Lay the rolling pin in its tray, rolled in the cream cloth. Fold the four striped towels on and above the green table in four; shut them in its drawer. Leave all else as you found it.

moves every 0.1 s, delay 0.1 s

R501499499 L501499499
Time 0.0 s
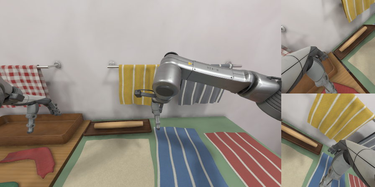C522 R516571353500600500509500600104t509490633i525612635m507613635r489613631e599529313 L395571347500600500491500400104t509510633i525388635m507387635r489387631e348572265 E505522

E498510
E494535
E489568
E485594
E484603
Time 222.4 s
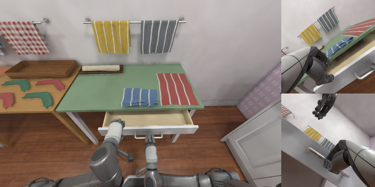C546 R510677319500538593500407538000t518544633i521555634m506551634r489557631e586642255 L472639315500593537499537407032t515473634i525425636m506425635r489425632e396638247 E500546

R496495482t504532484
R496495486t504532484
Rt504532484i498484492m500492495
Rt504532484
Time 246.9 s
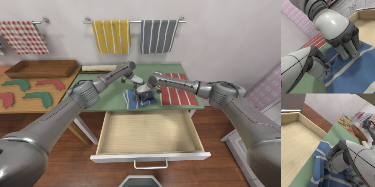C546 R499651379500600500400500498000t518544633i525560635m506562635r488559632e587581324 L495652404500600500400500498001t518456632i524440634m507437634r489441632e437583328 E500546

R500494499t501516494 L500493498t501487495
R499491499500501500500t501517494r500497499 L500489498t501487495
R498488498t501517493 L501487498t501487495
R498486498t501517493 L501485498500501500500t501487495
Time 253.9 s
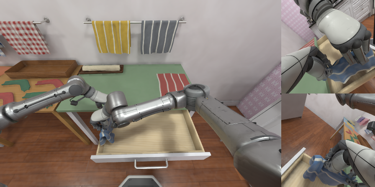C546 R447637317500600500400500501000t518544633i525560635m506562635r488557632e559586327 L447636344500600499400500500001t518455632i525440634m507437634r489442632e362583285 E500546

R503517498500500502500t501517493 L503518499501500502500t501487495
R505521498500500502500t501517493e506512494 L504522499t501487495
R506520499500499502500t501517493e508512494 L505522499500500502500t501487495
R509518499500499503500t501517493e512513493 L507519499500499503500t501487495
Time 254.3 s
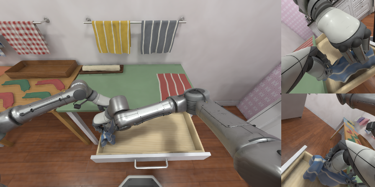C546 R448645317498600500400498500000t518544633i525560635m506562635r488557632e562592325 L448645344498600500400498500001t518455632i525440634m507437634r489442632e364587285 E500546

R512515499500500504500t501517493e516513492 L511515499501499504500t501487495
R519511499500500504500t501517493e523511492 L518511499501500504500t501487495
R524509499500500504500t501517493e528510491 L524509499501500504500t501487495
R528509499500500504500t501517493e532508490 L528509499500500504500t501487495
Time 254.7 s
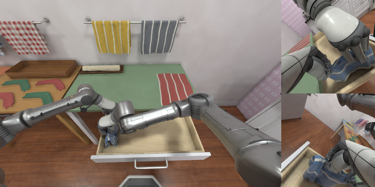C546 R453650317493600500400493500000t518544633i525560635m506562635r488557632e571597321 L453651344493600500400493499001t518455632i525440634m507437634r489442632e369592289 E500546

R530510499500500504500t501517493 L530509499500500504500t501487495
R528511499500500504500t501517493 L528510499500500504500t501487495
R525512499500500504500t501517493 L525511499501500504500t501487495
R523514499500500504500t501517493 L523513500501500504500t501487495
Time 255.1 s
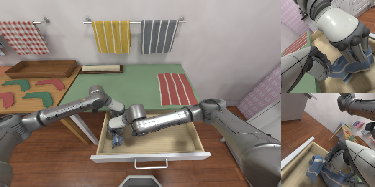C546 R464655317487599500401487500000t518544633i525560636m506562635r488557632e584600316 L464655344487599500401487499001t518455632i525440634m507437634r489442632e377598294 E500546

R522516499500500504500t501517493 L522515499501500505500t501487495
R521517499500500504500t501517493 L521516500500500505500t501487495
R521517499500500504500t501517493 L521517499500500504500t501487495
R521517499500500504500t501517493 L521517499501500504500t501487495
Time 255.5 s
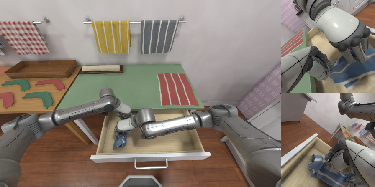C546 R472662317482598500402482500000t518544633i525560636m506562635r488557632e593603310 L472662345481598500402481499001t518455632i525440634m507437634r489442632e386603299 E500546

R521517499500500505500t501517493 L521516499501500504500t501487495
R521517499500500504500t501517493 L521516500500500504500t501487495
R521516499500500504500t501517493 L521516500500500504500t501487495
R521516499500500504500t501517493 L520516499501500504500t501487495
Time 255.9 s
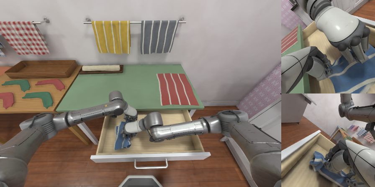C546 R480669317476597500403476499000t518544633i525560636m506562635r488557632e601604304 L480669345475597500403475499001t518455632i525440634m507437634r489442632e396607302 E500546

R521516499500500504500t501517493 L520515499501500503500t501487495
R519515499500500503500t501517493 L518514499500500503500t501487495
R516512499500500502500t501517493 L516512500t501487495
R512509500t501517493 L512509499501501502500t501487495
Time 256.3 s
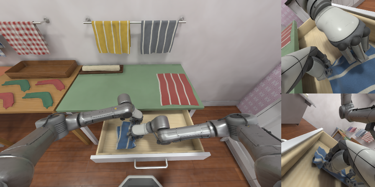C546 R488675317471596500404471499000t518544633i525560636m506562635r488557632e607604301 L488675345470595500405470499001t518455632i525440634m507437634r489442632e404611305 E500546

R508506499500500501500t501517493 L509506499t501487495
R504503499t501517493 Lt501487495
Rt501517493 Lt501487495
R500499499t501517493 L500499499t501487495
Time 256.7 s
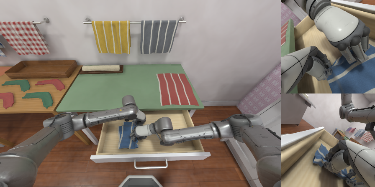C546 R491678317469595500405469500000t518544633i525560636m506562635r488557632e608603300 L491678345469595501405469500001t518455632i525440634m507437634r489442632e407612305 E500546

Rt501517493 Lt501487495
Rt501517493 Lt501487495
Rt501517493 Lt501487495
R499499499t501517493 L499500499t501487495
R498500499t501517493 Lt501487495
Rt501517493 Lt501487495
Rt501517493 Lt501487495
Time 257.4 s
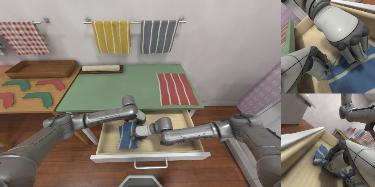C546 R491678317469595500405469500000t518544633i525560636m506562635r488557632e608603300 L491678344469595501405469500001t518455632i525440634m507437634r489442632e407612305 E500546

Rt501517493 Lt501487495
Rt501517493 Lt501487495
Rt501514494i498491496m500496498r500500499 Lt500490496i499507498m500503499r500499500
Rt499502498i499499498m500502500r500507500 Lt499500499i500499500m500498500r500493500
Rt498489501i500509500m500509501r500515500 Lt498512501i500490501m500492501r500492499
Rt497484501i501513500m500511501r501510499 Lt497516502i500487501m500490501r500487500
Rt497483502i501513501m500509501r500509499 Lt497515502m500492501r500490500
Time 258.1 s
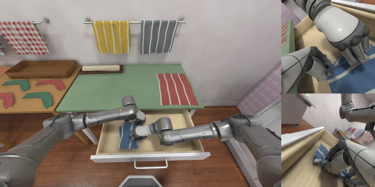C546 R491678317469595500405469500010t517540633i524565635m506567635r488567632e608603300 L491678345469595501405469500011t517461633i525434635m507433635r489435631e407612305 E500546

Rt499491500i500506500r500505500
Rt500498500 Lt500502500
hold
hold
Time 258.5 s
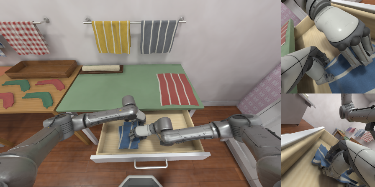C546 R491678317469595500405469500029t515528634i525574635m506573636r488574632e608603300 L491678345469595501405469500029t515472634i525427635m507427635r489426631e407612305 E500546

hold
R504499499t500499500 L504499499499500500500t500501500m500499500
R509498499t500498500i500501500m500501499r500501500 L509498499t500502500i500499500m500498500r500498500
R516497500 L515496499
R520495499m500501500r500501500 L519495498500499500500r500499500
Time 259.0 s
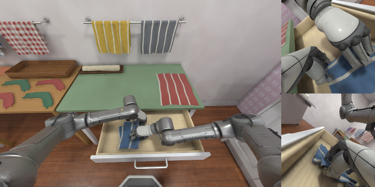C546 R494677318469595500405469500031t515527634i525574635m506574635r488575632e611601300 L494677344469595500405469500031t515473634i525426635m507425635r489425631e410612306 E500546

R522491498 L522490498500499499500
R522486498499501498500 L523484498500500498500
R518480498499501497500 L518479498500500497500
R512476498500500496500 L512477498500500496500
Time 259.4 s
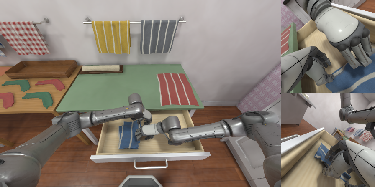C546 R503672317471596500404471501032t515527634i525574635m506575635r488575632e617594299 L503672344471596499404471500032t515473634i525426635m507425635r489425631e415611309 E500546

R507474498500499496500 L507475498500500495500
R504474498500500495500 L504473498500500495500
R502473498500500495500 L502472498500500496500
R501472498500500496500 L502471499500500496500
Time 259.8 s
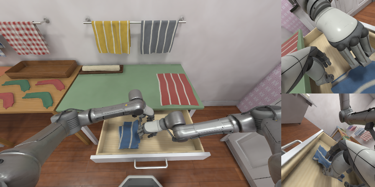C546 R506662317477597500403477500032t515527634i525574635m506575635r488575632e621586300 L506662343477597499403477500032t515473634i525426635m507425635r489425631e413609310 E500546

R501470499500500496500 L501470499500500496500
R501469499500500496500 L501469499500500496500
R500470499500500496500 L500471499500500496500
R499473499500500496500 L500473499500500496500
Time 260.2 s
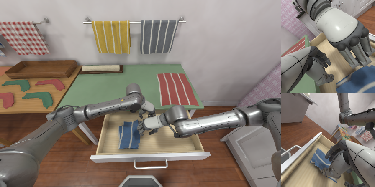C546 R507649317483598501402483500032t515527634i525574635m506575635r488575632e622578303 L506650343483599500401483500032t515473634i525426635m507425635r489425631e410605312 E500546

R499479499499500497500 L499479499
R499485499 L499484499500500498500
R500492498500500499500
L500497499
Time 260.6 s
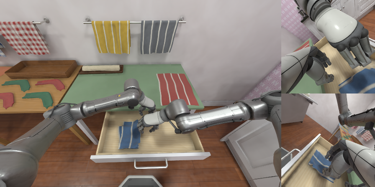C546 R507643316485599500401485501032t515527634i525574635m506575635r488575632e622573305 L506643343486599500401486499032t515473634i525426635m507425635r489425631e409603313 E500546

R499499499 L500499499
hold
hold
hold
B500497500
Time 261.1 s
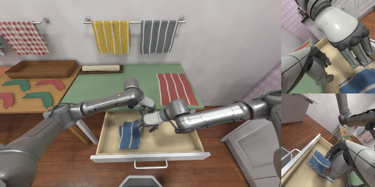C546 R507643316486599500401486501032t515527634i525574635m506575635r488575632e622573305 L506643343486599500401486500032t515473634i525426635m507425635r489425631e409603313 E500546

B501487500
B502473500
B503460500
B504449500
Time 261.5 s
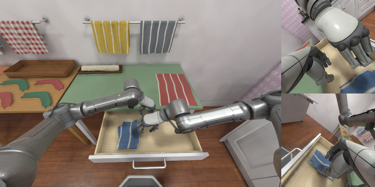C546 R507643317486599500401486501032t515527634i525574635m506575635r488575632e626573306 L507643343487599500401487500032t515473634i525426635m507425635r489425631e414603313 E500546

B504440501
B505435501
B505435501
B505438500
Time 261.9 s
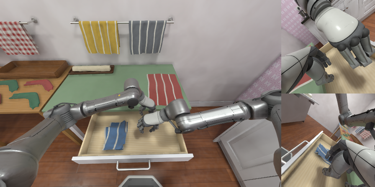C546 R506643317486599500401486501032t515527634i525574635m506575635r488575632e625573306 L506643343486599500401486500032t515473634i525426635m507425635r489425631e412603313 E500546

B504444500
B503453500
L498499499500500500500 B502465500
B501479500
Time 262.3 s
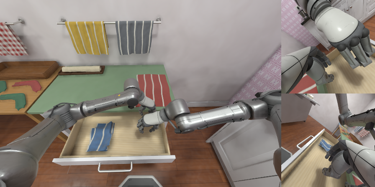C546 R506643316485599500401485501032t515527634i525574635m506575635r488575632e622573305 L506643343485599500401485500032t515473634i525426635m507425635r489425631e409603313 E500546

hold
hold
R498499499
L500499499
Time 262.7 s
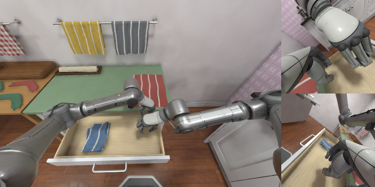C546 R506643316486599500401486500032t515527634i525574635m506575635r488575632e622573306 L506643343486599500401486500032t515473634i525426635m507425635r489425631e409603313 E500546

hold
hold
hold
hold
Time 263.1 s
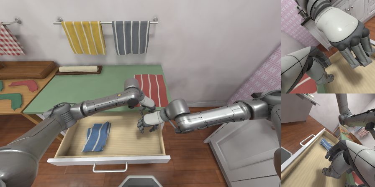C546 R507643317486599500401486501032t515527634i525574635m506575635r488575632e621573305 L506643343485599500401485500032t515473634i525426635m507425635r489425631e409603313 E500546

R502496504500502499500i500501500m500501500r500501500 L496496503500498499500t500501500i500499500r500499500
R506493510500505499500t500498500i500502500m500502500r500502500 L494493507500495499500t500502500i500498500m500498500r500498500
R511489518500508498500 L490489513501492498500i500498500
R515487524499511497500 L487487518501489497500i500498500
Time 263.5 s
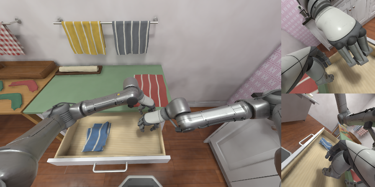C546 R509641319487599501401487505034t514526634i525576635m506576636r488576632e623570304 L505641345487599499401487495034t514474634i525424635m507424635r489423632e407602313 E500546

R518484530499514497500t500498500i500502500m500502500r500502500 L483484522501486497500t500502500i500498500m500498500r500498500
R520484534500516496500 L483483525501485496500
R520485536500516496500t499497500i500503500m500503500r500503500 L484485526501484496500t499503500i500497500m500497500r500497500
R519488536500516496500t500498500i500501500m500501500r500501500 L486488526501484496500t500502500i500498500m500499500r500499500
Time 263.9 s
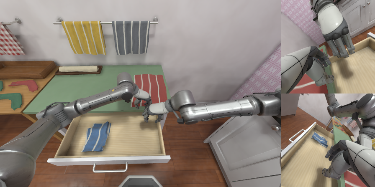C546 R517635333492600502403492525038t514524634i525578635m506578636r488578632e627564302 L499635355492600498403492476038t514476634i525422635m507422635r489421632e403601311 E500546

R518491536500516497500t500497500i500503500m500503500r500503500 L489492525502484497500t500503500i500497500m500498500r500498500
R518494536500517498500t500499500i500501500m500501500r500501500 L491494525502483498500i500499500
R518496535499517499500t500498500i500502500m500502500r500502500 L492496524501483499500t500502500i500498500m500498500r500498500
R518497535499517499500 L493496524501483500500
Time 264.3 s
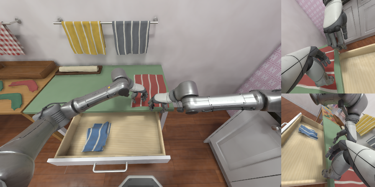C546 R524632348495600502412495547043t514521634i525580635m506580636r488581632e628563301 L495632366496600498412496454043t514479634i525419635m507420635r489419632e402602311 E500546

R517496535500517499500t500498500i500502500m500502500r500502500 L493497524501484500500t500502500i500498500m500498500r500498500
R516497535500517498500e497500504 L493497524502483499500
R516497535500517499500t500498500i500502500m500502500r500502500 L494497523502483499500t500502500i500499500m500498500r500498500
R515497535500517499500 L494497522501483499500i500499500
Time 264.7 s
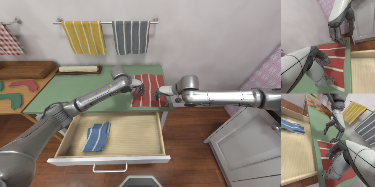C546 R532631362497600501425497566047t513520634i525582635m506582636r488583632e627563302 L492631376498600498425497434047t513481634i525418635m507417635r489417632e405603311 E500546

R514497534500516499500t500498500i500502500m500502500r500502500 L495497523501484499500t500502500i500498500r500498500
R513497534500516498500 L495497524502484500500m500499500
R512498535500517498500t500498500r500502500 L496498524502483500500m500499500
R510499535500517499500i500501500m500501500 L497498524502483500500t500501500i500499500m500498500r500499500
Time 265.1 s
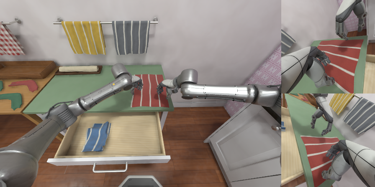C546 R538630377499600500443499582050t513518634i525584635m506584636r488585632e624564305 L491631386499600499442498418050t513483634i525416635m507416636r488415632e410603313 E500546

R508498536501517499500t500498500i500502500m500501500 L498499525501483499500t500501500i500499500r500498500
R506499536501517499500 L499500526501484499500t500501500i500499500
R505502536500517499500m500502500r500502500e478506517 L499502526501483500500t500502500i500498500m500499500
R505505536500516499500t500499500i500501500 L500505527501483500500r500499500
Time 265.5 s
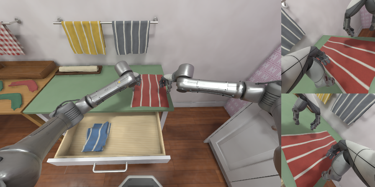C546 R542631392499600500464500593053t513516634i525586635m506585636r488586632e617567311 L490631397501600499463500407053t513483634i525415635m507414636r488414632e418602316 E500546

R504510537501516499500t500498500i500501500 L501511528501483500500t500502500i500498500m500498500r500498500
R503515536501516499500i500501500 L501515529501484500500r500499500
R502516533501515500500i500502500m500501500r500501500 L502516526501485501500t500502500i500499500r500499500
R501514528501513500500t500499500 L502515523501487501500i500499500r500499500
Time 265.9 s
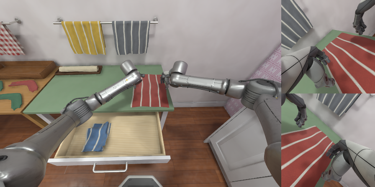C546 R544636407500600499487501599056t513514634i525587635m506587636r488587632e606572317 L490636409501600499486499401056t513485634i525413635m507413636r488412631e430601319 E500546

R500511521502510499500m500501500 L502511517501490500500m500499500
R499507514502507499500 L501507512501493500500
R498504507501504499500 L500503505
L499501501
